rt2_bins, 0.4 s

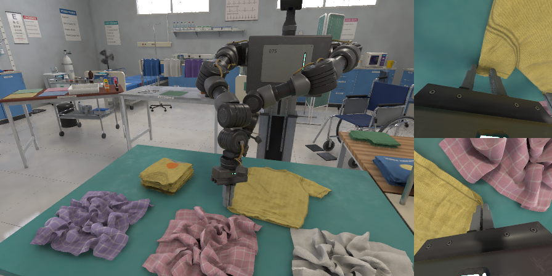R 687 -153 798, 23 0 -97, 66 -74 16, 2. L 451 -183 807, 11 -25 -96, 92 38 0, 30. Base. Camera 1306 -47 1277, -89 -25 -37, -27 96 0

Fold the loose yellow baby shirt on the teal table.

0 128 128 128 128 128 128 255 128 127 124 128 128 128 186 128 128 128
